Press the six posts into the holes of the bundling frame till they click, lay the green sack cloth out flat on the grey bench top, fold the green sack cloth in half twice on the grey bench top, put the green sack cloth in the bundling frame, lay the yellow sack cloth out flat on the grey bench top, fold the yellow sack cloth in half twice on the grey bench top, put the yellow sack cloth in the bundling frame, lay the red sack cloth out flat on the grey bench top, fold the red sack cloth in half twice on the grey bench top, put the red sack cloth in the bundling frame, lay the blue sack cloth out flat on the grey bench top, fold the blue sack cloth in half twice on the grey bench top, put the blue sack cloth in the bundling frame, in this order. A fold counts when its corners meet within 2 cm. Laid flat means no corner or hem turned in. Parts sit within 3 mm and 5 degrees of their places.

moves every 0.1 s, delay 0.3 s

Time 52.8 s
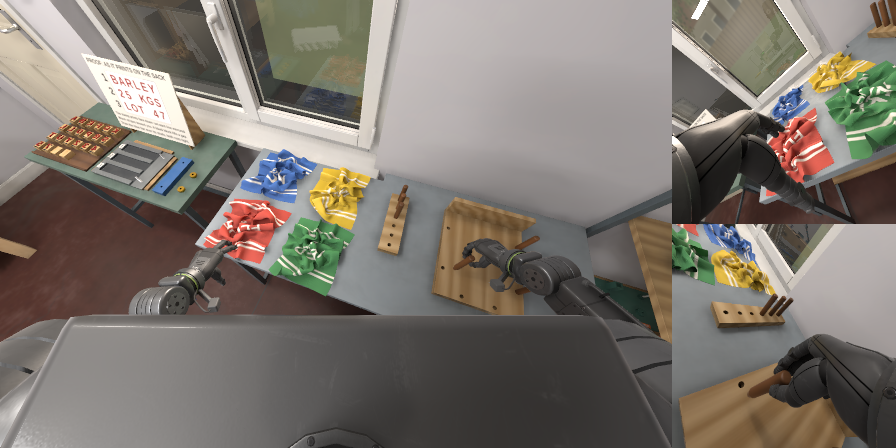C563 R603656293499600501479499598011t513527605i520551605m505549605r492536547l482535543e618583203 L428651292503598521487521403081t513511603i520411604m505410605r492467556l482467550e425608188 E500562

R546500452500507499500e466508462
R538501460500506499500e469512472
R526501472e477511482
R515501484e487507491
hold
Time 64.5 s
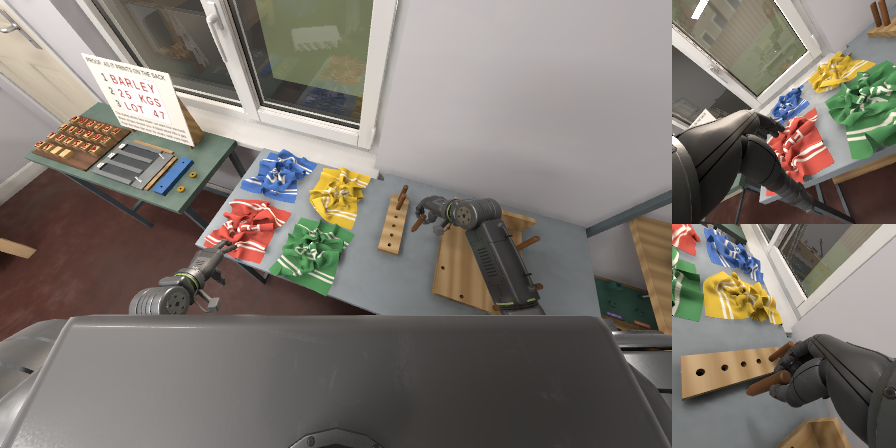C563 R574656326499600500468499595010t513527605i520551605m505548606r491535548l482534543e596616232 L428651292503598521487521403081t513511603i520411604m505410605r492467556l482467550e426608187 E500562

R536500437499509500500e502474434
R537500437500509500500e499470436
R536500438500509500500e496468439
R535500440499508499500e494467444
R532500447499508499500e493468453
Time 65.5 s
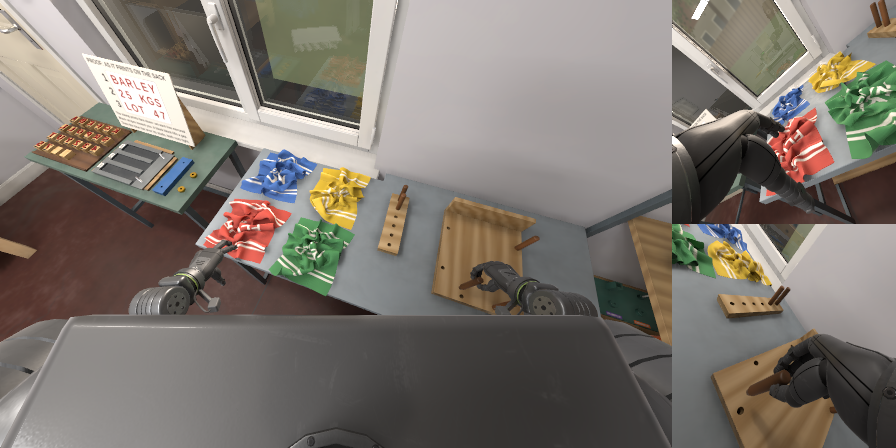C563 R601656281500600500490500599010t513527605i520551605m505548605r492535547l482535543e597596188 L428651292503598521487521403081t513511603i520411604m505410605r492467556l482467550e426608188 E500562

R500500500499500500500
hold
hold
R502510500
R504519499
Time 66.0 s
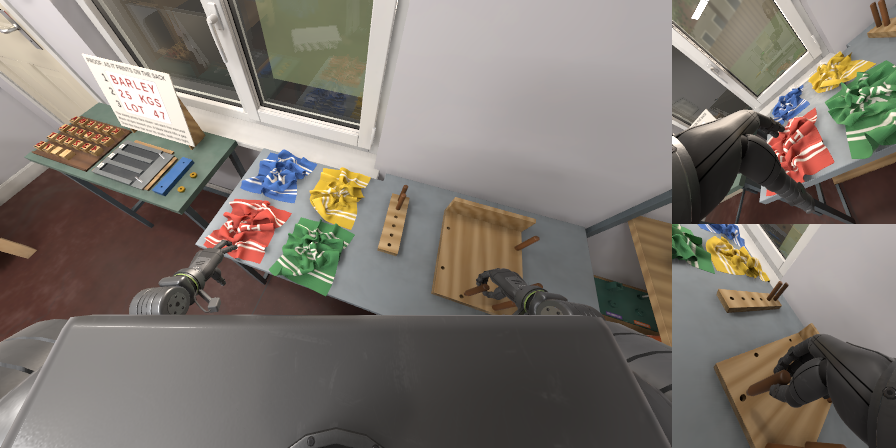C563 R602656278500600500491500600010t513527605i520551605m505548605r492535547l482535543e596593184 L428651292503598521487521403081t513511603i520411604m505410605r492467556l482467550e426608188 E500562

R504523499
R503520500
R501515500
R500512500
hold
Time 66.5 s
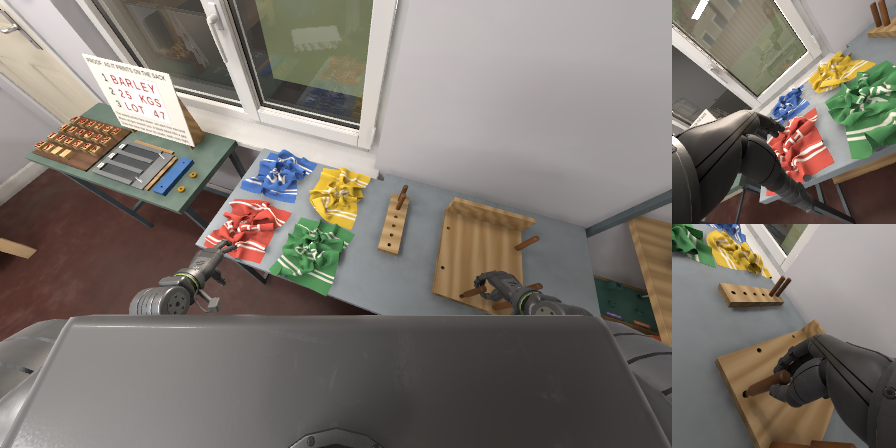C563 R603661277500600500491500600010t513527605i520551605m505548605r492535547l482535543e596594185 L428651292503598521487521403081t513511603i520411604m505410605r492467556l482467550e426608188 E500562

hold
Rt500514495m500491495r500501500
hold
hold
hold
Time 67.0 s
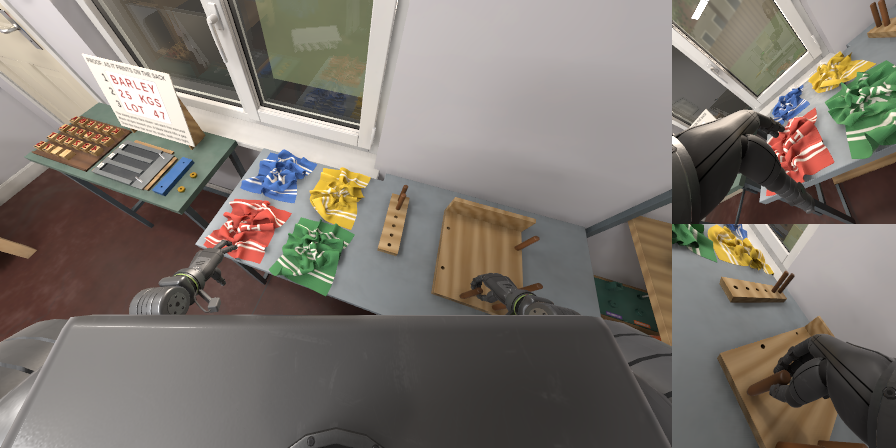C563 R603665277500600500491500600010t513527605i520551605m505548605r492535547l482535543e596596186 L428651292503598521487521403081t513511603i520411604m505410605r492467556l482467550e426608188 E500562

R500500501
hold
R500500502
hold
hold
hold
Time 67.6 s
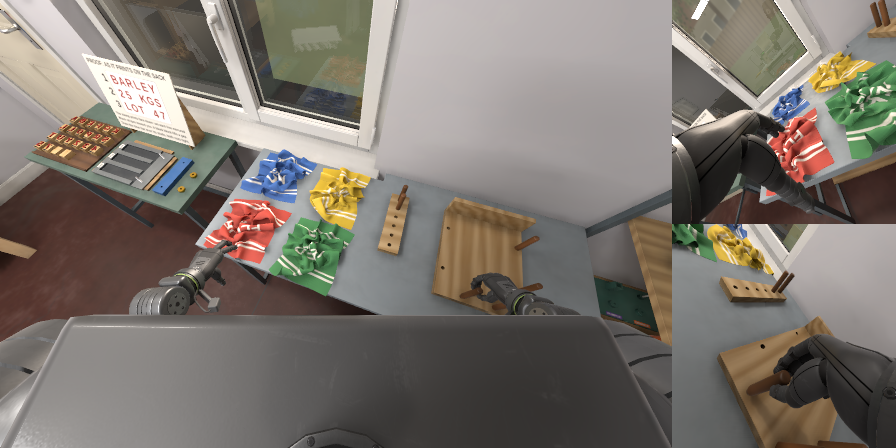C563 R604665277500600500491500600010t512527604i520551605m505548605r492536547l482535543e596596186 L428651292503598521487521403081t513511603i520411604m505410605r492467556l482467550e426608188 E500562

R499503499
R499506498
hold
hold
hold
hold
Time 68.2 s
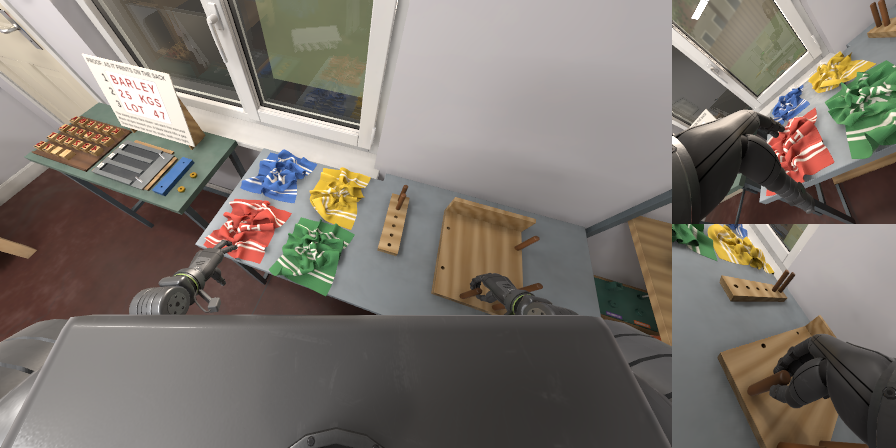C563 R604667277500600500491500600010t512527604i520551605m505548605r492536547l482535543e596596187 L428651292503598521487521403081t513511603i520411604m505410605r492467556l482467550e426608188 E500562

Rt501508498i499497499m500496498
Rt500501500i500499500m500499500
Rt500499500i500501500m500501500
Rt500498500i500502500m500502500
Rt500498500i500502500m500502500
Rt500498500i500503500m500503500
Rt500493500i500508500m500511500r500498502l500500502
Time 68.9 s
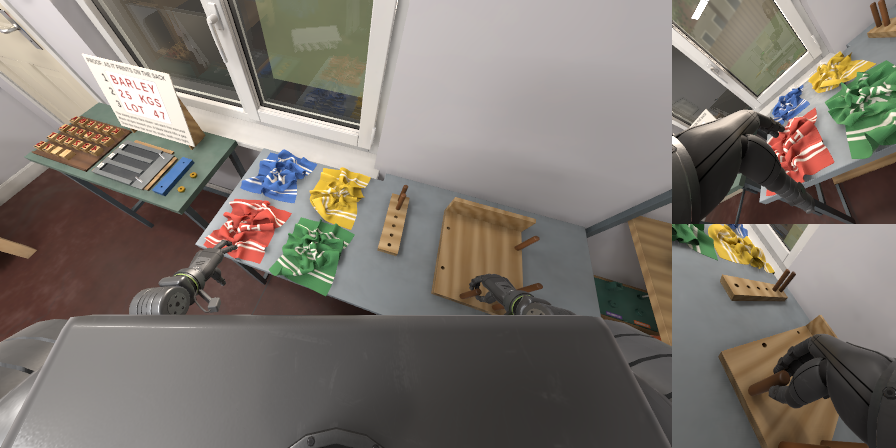C563 R603667277500600500491500600013t513525605i521552605m506549606r492536547l482535543e595596186 L428651292503598521487521403081t513511603i520411604m505410605r492467556l482467550e426608188 E500562

Rt500493500i500508500m500512500r500497503l500499503
Rr500499505l501497504
Rr500500504l501499504
Rr500500502l500500503
Rr500500502l500500502
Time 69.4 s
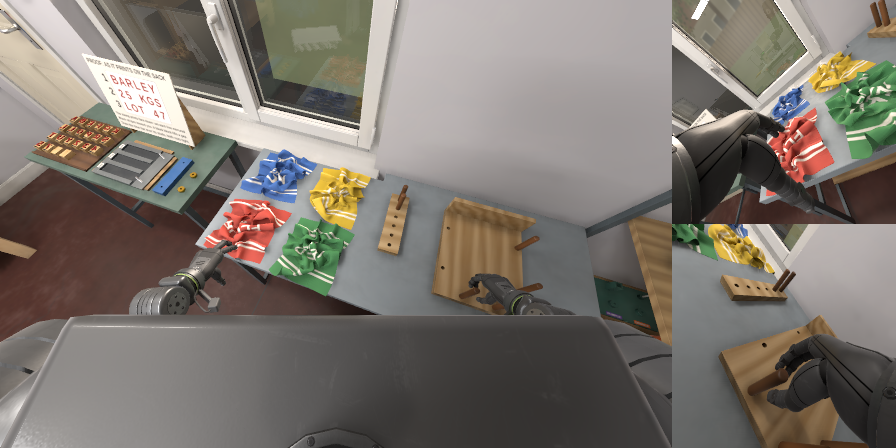C563 R603667277500600500491500600030t512518605i521560605m506560606r492534550l482534545e596596187 L428651292503598521487521403081t513511603i520411604m505410605r492467556l482467550e426608188 E500562

R500494501i499501501
R500482500i499501501r500500502l500500501
R497471507i499500500r500500502l500500501
R491465518500499500500
R484469533500496500500
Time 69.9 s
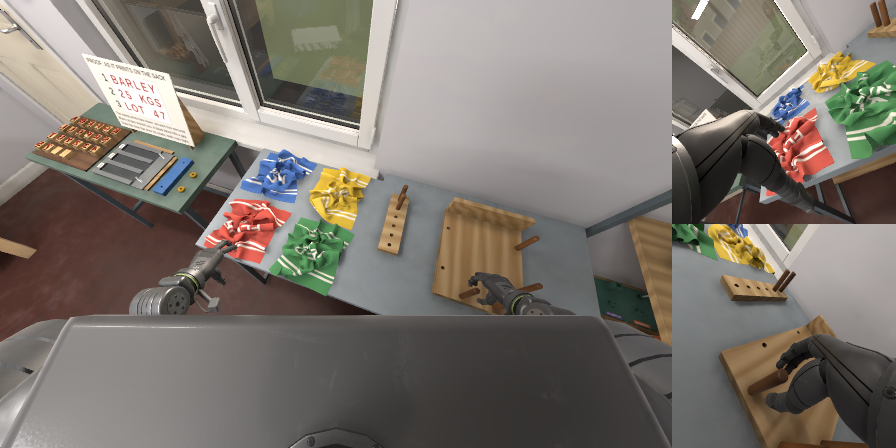C563 R603666277500600500491500600034t512516605i520562606m506563606r492534554l482533549e596596186 L428651292503598521487521403081t513511603i520411604m505410605r492467556l482467550e426608188 E500562

R477480547500494500500
R472491556500492500500
R470497561500492500500e510530556
R470499562500492500500e507529560
R469499562501492500500e503527563
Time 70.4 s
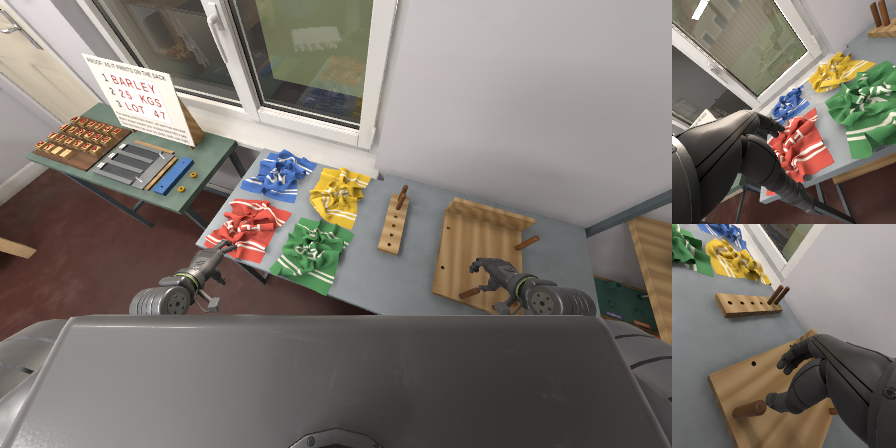C563 R598655289500600500487500599034t512516605i520562605m506563606r492534555l482533550e600600195 L428651293503598521487521403081t513511603i520411604m505410605r492467556l482467550e426608188 E500562

R469499562501492500500e500523565
R469499562501492501500e495520566
R469499563501492501500e491517567
R469499563501492501500e486514567
R468498562501491500500e482510566
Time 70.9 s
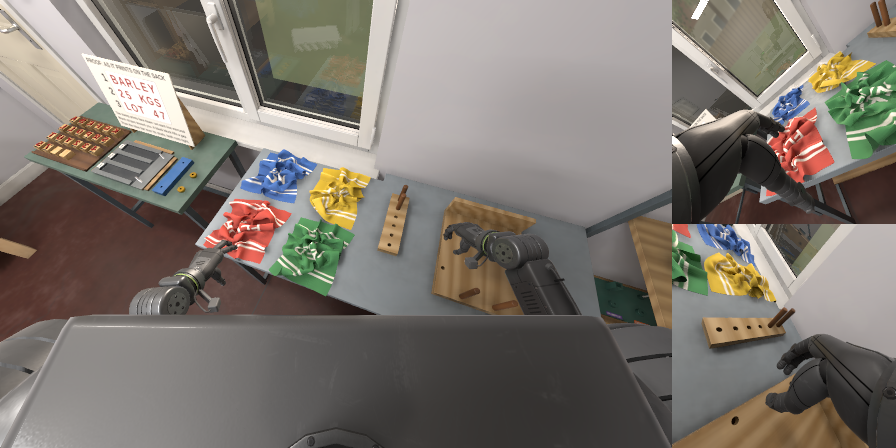C563 R587655311501600500476501597034t512516605i520562605m506563606r492534555l482533550e602609216 L428651292503598521487521403081t513511603i520411604m505410605r492467556l482467550e426608187 E500562

R468498562501491500500
R468498561501492500500
R469499559501492501500
R473499552501493501500
R477499542501494500500
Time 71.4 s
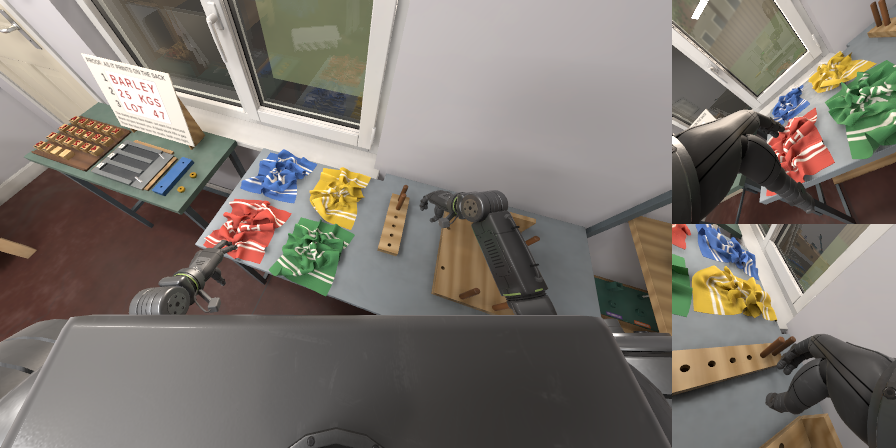C563 R573654340500600499464501593034t512516605i520562605m506563606r492534555l482533550e594615249 L428651292503598521487521403081t513511603i520411604m505410605r492467556l482467550e426608187 E500562

R484499529501496500500
R490499515
hold
hold
hold
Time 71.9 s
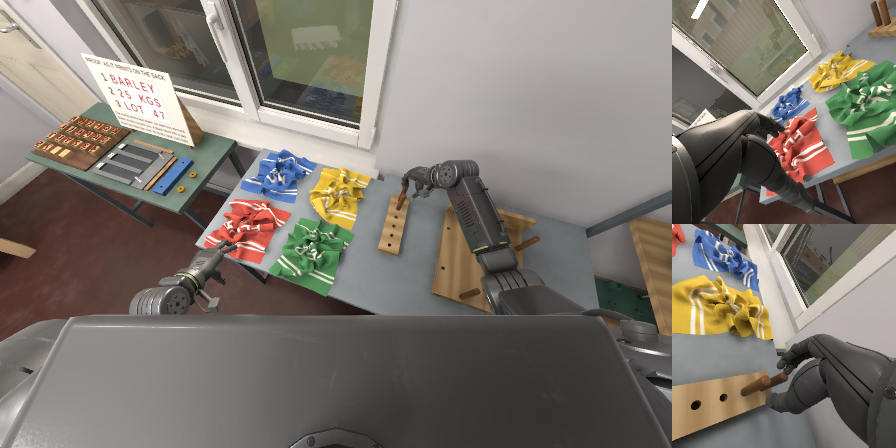C563 R564654358500600499456501590034t512516605i520562605m506563606r492534555l482533550e587613265 L428651292503598521487521403081t513511603i520411604m505410605r492467556l482467550e426608187 E500562

hold
hold
R500500499
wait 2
R501508498
R501517498
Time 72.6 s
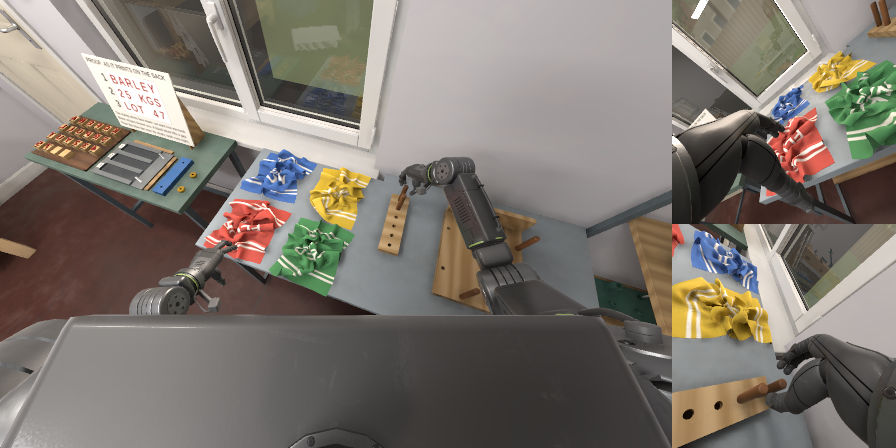C563 R563654360500600500456500590034t512516605i520562605m506563606r492534555l482533550e586613267 L428651292503598521487521403081t513511603i520411604m505410605r492467556l482467550e426608187 E500562

R500526498
R500530499
R500529499
R500524499
R500515499
hold
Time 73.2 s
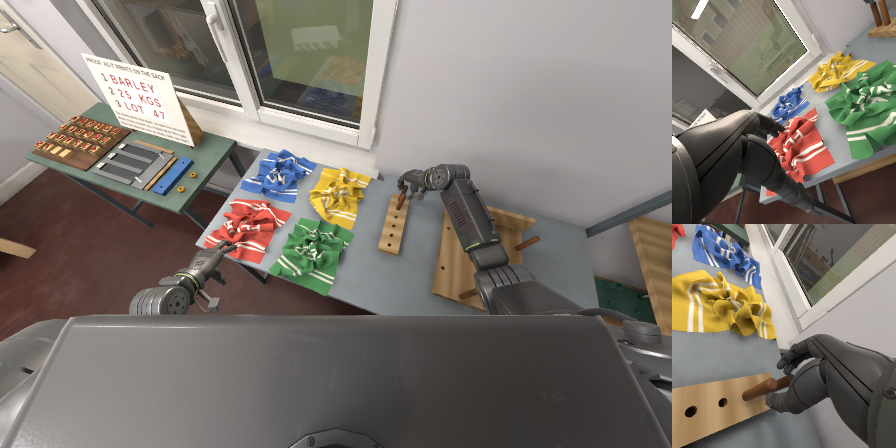C563 R563663359500600500456500590034t512516605i520562605m506563606r492534555l482533550e584614266 L428651292503598521487521403081t513511603i520411604m505410605r492467556l482467550e426608187 E500562

hold
R500499499
hold
hold
hold
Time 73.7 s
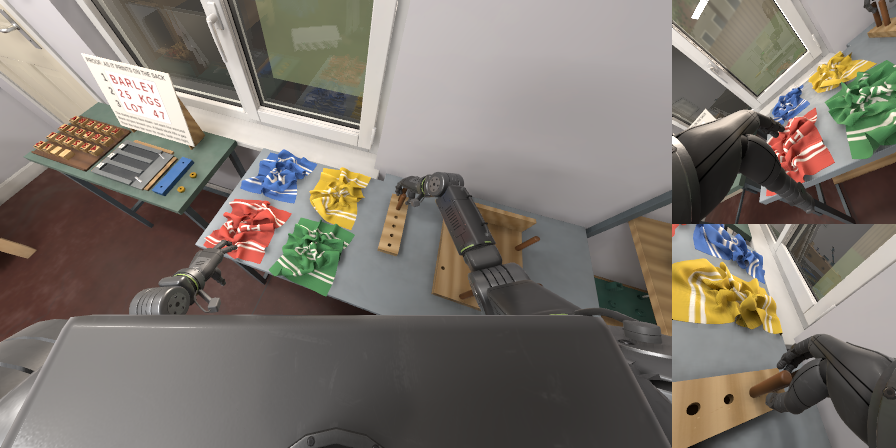C563 R563668359500600500456500590034t512516605i520562605m506563606r492534555l482533550e583614267 L428651292503598521487521403081t513511603i520411604m505410605r492467556l482467550e426608187 E500562

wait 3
Rt500506500i500495500m500494500
R500499499
Rt500506500i500495500m500494500
Rt500505500i500495500m500494500
Rt500505500i500495500m500494500
Rt500505500i500495500m500494500
Rt500506500i500495500m500494500
Rt500501500i500494500m500499500
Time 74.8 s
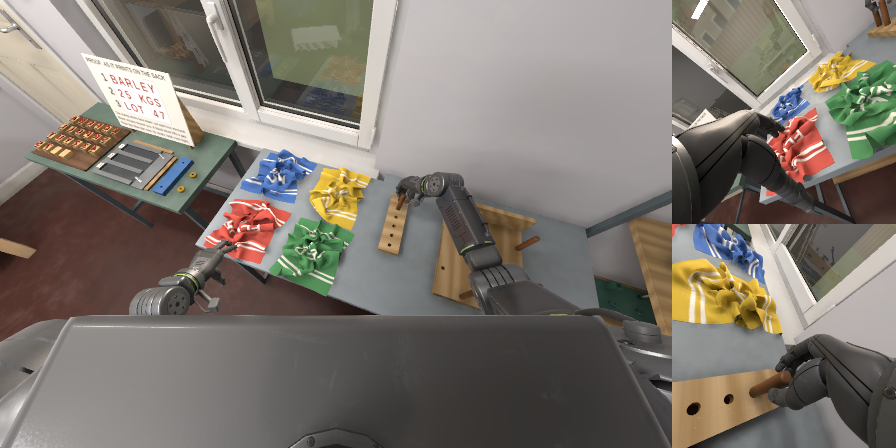C563 R563668359500600500456500590018t513524605i520555605m506554606r492534555l482533550e583614267 L428651292503598521487521403081t513511603i520411604m505410605r492467556l482467550e426608187 E500562

Rt500506498i500498499m500497498
Rt501512496i499496498m499495497r500500498l501500498
R500499499t502516495i499495498m499493497
Rt501512496i499495498m499494497r500500497
Rl500500498
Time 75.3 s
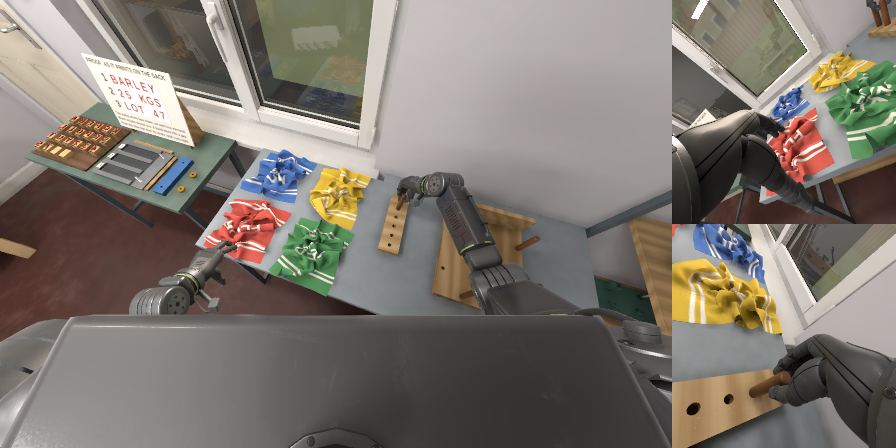C563 R563668359500600500456500590013t512526605i520551606m506551606r492534555l482533550e583614267 L428651292503598521487521403081t513511603i520411604m505410605r492467556l482467550e426608187 E500562

Rr500500498
R500492499m500495498r500500498l500500498
R500480499
R508470496r500500498l501501498
R521466489500501500500
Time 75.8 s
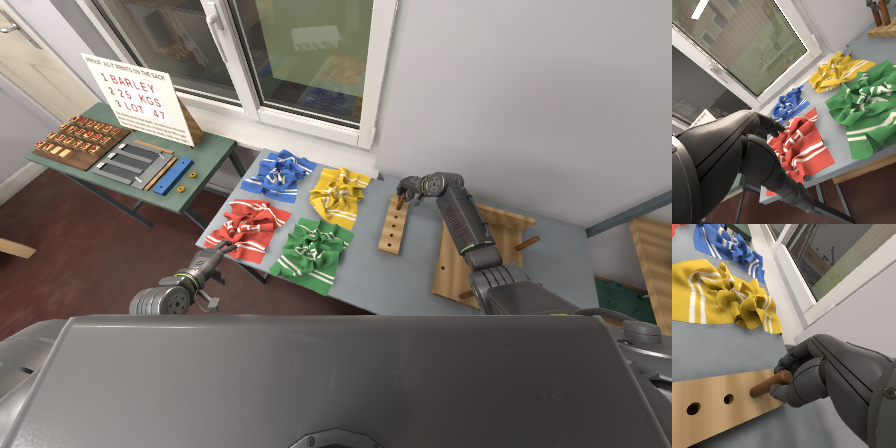C563 R563668359500600500456500590011t513527604i520551605m505550605r492534552l482533547e583614266 L428651292503598521487521403081t513511603i520411604m505410605r492467556l482467550e426608187 E500562

R537472481r500500498l500501498
R551483474t501513496i499493498m500494497r500501498
R560493470t501514495m500493497
R564498468499501500500t501515495i499492498l500501499
R563499468r499501499
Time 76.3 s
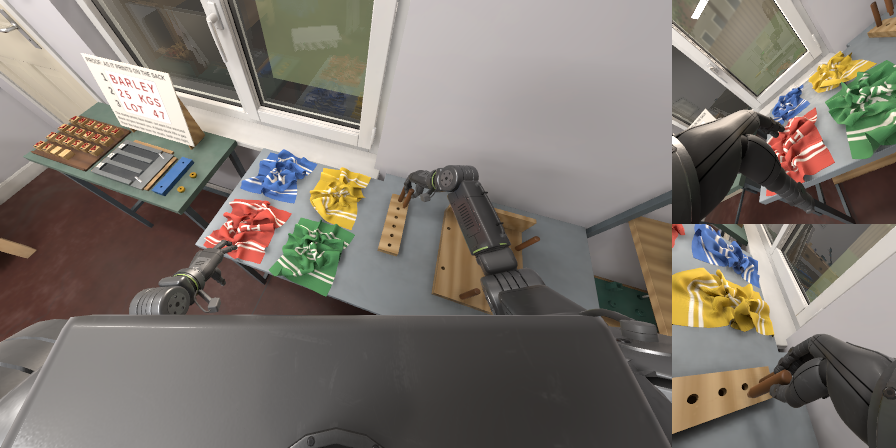C563 R571657356500600501457500590011t513527604i520552605m505550605r492534549l482534544e592612261 L428651292503598521487521403081t513511603i520411604m505410605r492467556l482467550e426608187 E500562

R561499469e526489472
R554499472
R545499477
R531499484
R517499491
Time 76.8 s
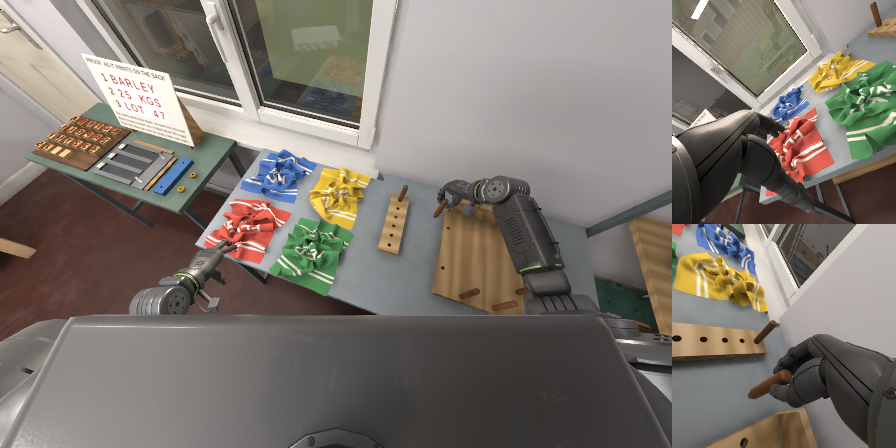C563 R596656343500600500457500590011t513528604i520551606m505550605r491535547l482535543e604608249 L428651292503598521487521403081t513511603i520411604m505410605r492467556l482467550e426608187 E500562

hold
hold
hold
hold
hold
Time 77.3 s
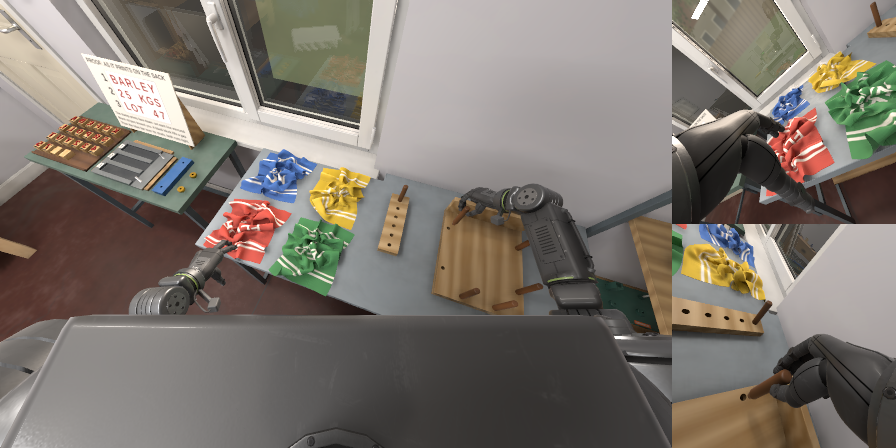C563 R607656338500600500457500590011t512528604i520551606m505550605r491535547l482535543e608606246 L428651292503598521487521403081t513511603i520411604m505410605r492467556l482467550e426608187 E500562

hold
hold
R498500499
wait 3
R499509501i498492497r500501499
R498517502
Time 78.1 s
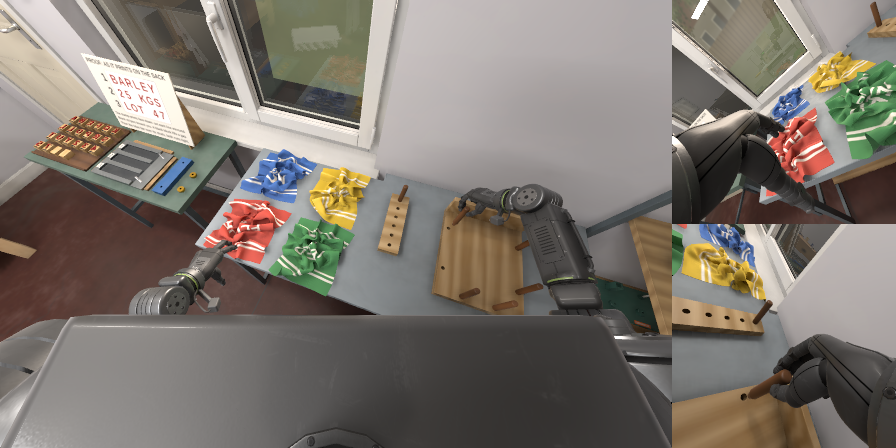C563 R606656338500600500457500590011t512528604i520551606m505550605r491535547l482535543e607606246 L428651292503598521487521403081t513511603i520411604m505410605r492467556l482467550e426608187 E500562

R498521502
R499518501t501512496i499493497m500494498
R499514500t501510497i499494498m500495498
R499511499
hold
R500503499
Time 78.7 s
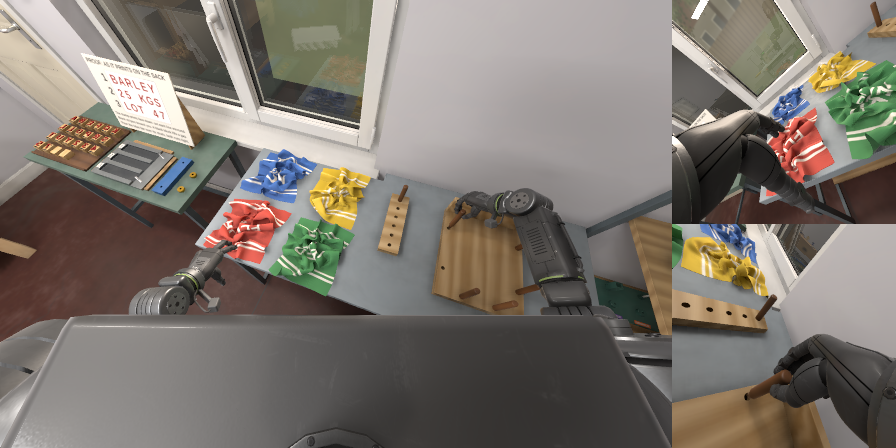C563 R606663339500600499457501590011t512527604i520551605m505550605r491536547l482535543e605608247 L428651292503598521487521403081t513511603i520411604m505410605r492467556l482467550e426608187 E500562

Rt502512496
Rt502514496i498493498m500494498
Rt502515495i498492497
hold
R499498499
